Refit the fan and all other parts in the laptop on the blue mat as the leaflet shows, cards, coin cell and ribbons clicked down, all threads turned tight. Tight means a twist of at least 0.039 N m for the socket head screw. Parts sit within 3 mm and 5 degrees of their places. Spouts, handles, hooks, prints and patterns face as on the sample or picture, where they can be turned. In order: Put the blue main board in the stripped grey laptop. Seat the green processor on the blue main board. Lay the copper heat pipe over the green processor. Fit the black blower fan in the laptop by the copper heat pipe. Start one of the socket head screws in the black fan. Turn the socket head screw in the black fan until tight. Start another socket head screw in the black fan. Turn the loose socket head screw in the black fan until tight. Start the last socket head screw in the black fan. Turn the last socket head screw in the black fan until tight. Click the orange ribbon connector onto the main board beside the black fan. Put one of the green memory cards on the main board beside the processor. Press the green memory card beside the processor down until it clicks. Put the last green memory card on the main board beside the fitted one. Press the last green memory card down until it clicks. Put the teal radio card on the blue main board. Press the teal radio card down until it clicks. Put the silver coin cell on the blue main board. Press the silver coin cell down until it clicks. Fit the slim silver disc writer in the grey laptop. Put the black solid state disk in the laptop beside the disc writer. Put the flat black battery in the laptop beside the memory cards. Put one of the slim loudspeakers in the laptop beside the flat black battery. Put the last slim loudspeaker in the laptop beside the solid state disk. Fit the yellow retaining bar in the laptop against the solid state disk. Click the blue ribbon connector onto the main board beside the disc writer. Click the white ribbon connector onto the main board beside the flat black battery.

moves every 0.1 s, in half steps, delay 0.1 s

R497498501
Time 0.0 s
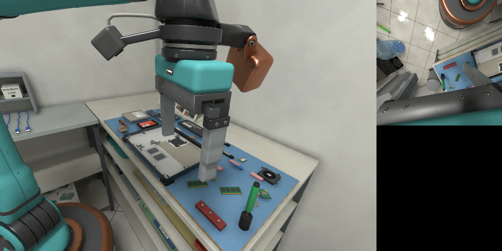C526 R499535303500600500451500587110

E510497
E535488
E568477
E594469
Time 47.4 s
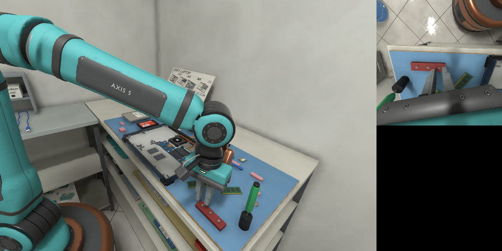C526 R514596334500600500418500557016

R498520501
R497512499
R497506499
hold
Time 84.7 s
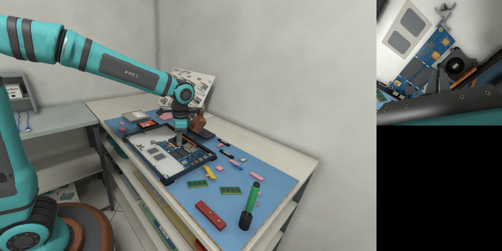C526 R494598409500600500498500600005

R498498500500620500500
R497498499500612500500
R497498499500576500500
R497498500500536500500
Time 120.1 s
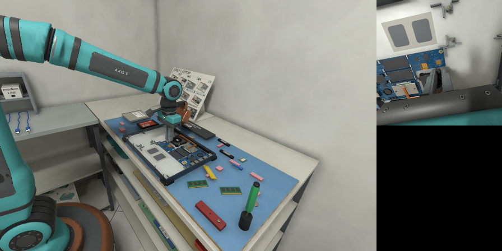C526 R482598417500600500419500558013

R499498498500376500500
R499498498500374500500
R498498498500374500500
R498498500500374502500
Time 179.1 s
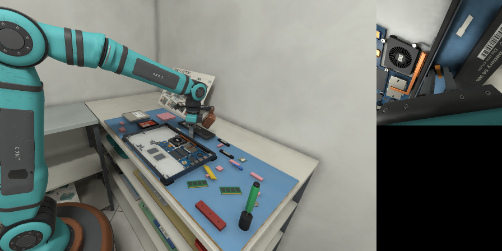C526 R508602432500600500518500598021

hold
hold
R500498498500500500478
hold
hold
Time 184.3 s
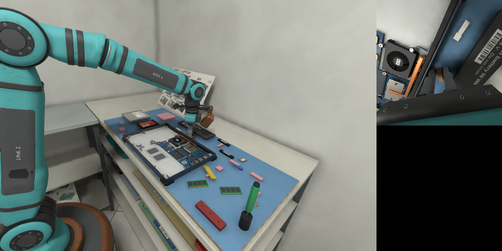C526 R507602435500600500518500598021

hold
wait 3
R498490498
R498480498
R493466493502490498500
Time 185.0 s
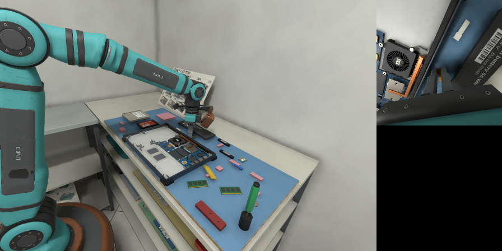C526 R507602434500600500518500598011

R485456484502476500500
R465454459500452500500
R444460434500428500500
R427474412500410500500
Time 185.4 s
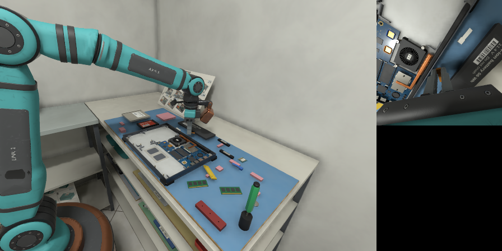C526 R504595431500600500503500600011

R421488408500406500500
R428500418500418500500
R442506432500440500500
R460508453500466500500
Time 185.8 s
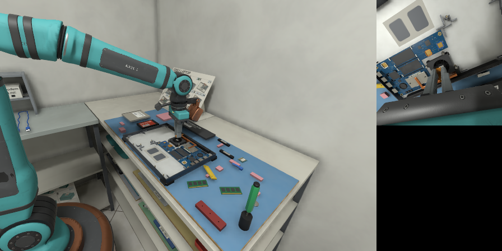C526 R489593414500600501444500583011

R476508472499484502500
R488506486
R495506493
hold
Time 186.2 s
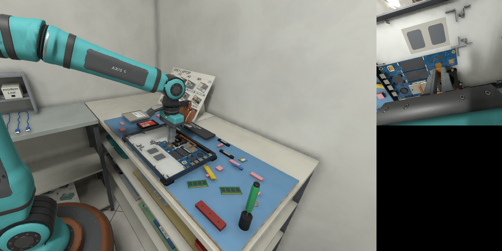C526 R485594409500600500436500577011

hold
hold
R497506497500500497500
R497514497500498497500
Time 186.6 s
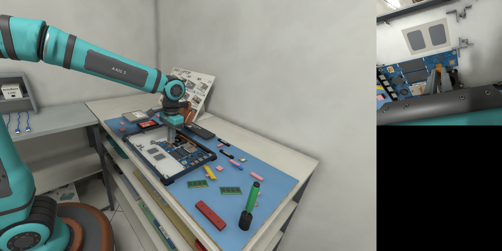C526 R485595409500600500436500577011

R496518499
R496518499
R498516499
R498514499
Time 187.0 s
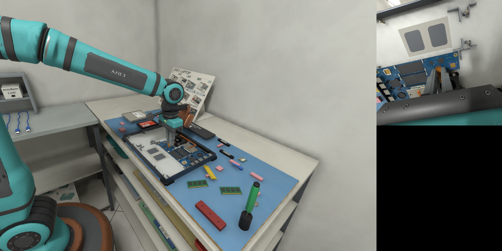C526 R485598408501600500435500576011

R498516499
R498520499
R498524499
R497528497
hold
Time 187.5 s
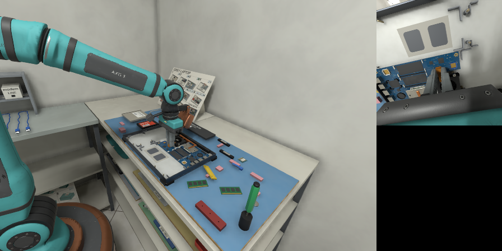C526 R485599408501600500435501576011

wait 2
R497514497
R497504497499500502510
R497502497499500502505
R497498500500500500500
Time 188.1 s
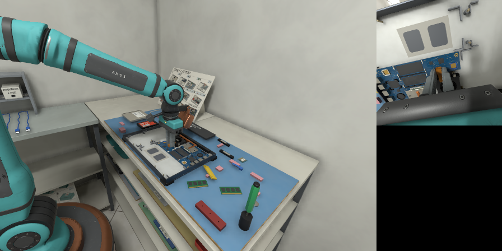C526 R485600408500600500435500576021

R497480500
R500468497
R513464482500494500500
R531468463500488500540
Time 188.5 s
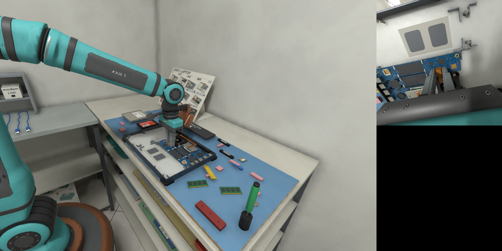C526 R485597408500600500435500576016

R557480438500476500540
R577488419500466500540
R589494405500456500538
R594496398500450500500
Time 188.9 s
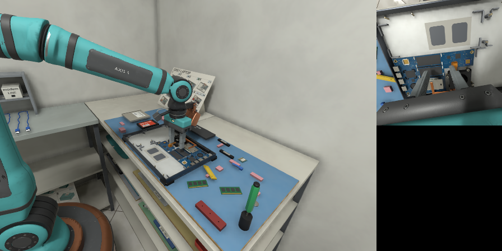C526 R494593398500600500425500566057

R595498397499444498500
R595498396499440498500
R597498396499440498500
R596498395499444498500
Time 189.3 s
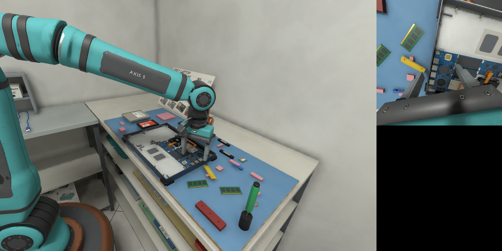C526 R512593380500600501407500537077

R594500398498450499500
R589500403498456498500
R575506417498468500500
R557510436500480500500
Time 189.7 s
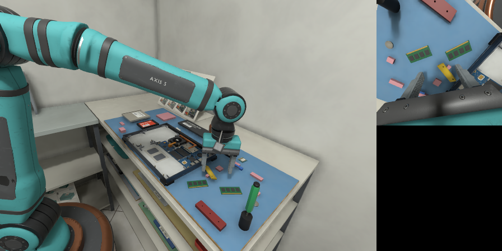C526 R530593360500600501400500504077

R534514460
R519514481498496498500
R506510492
R500506498
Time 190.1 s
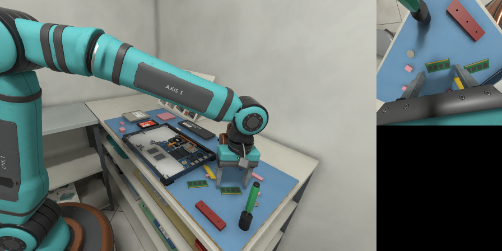C526 R539596351500600501400500495077

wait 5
R498496502
hold
hold
R496510502
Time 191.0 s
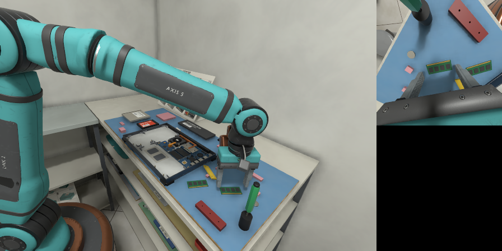C526 R539597351500600500400500495077

R496522502
R498526502
R498520502
R498512502
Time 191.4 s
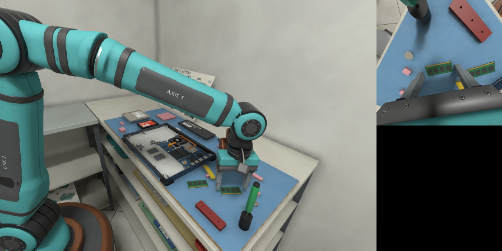C526 R539601351500600500400500495077

R496506500
R498502500
hold
hold
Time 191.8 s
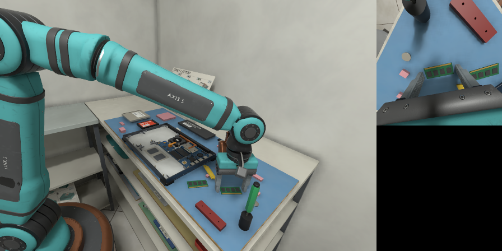C526 R539603351500600500400500495077

R498496500500502500486
hold
R498496500500500500500
hold
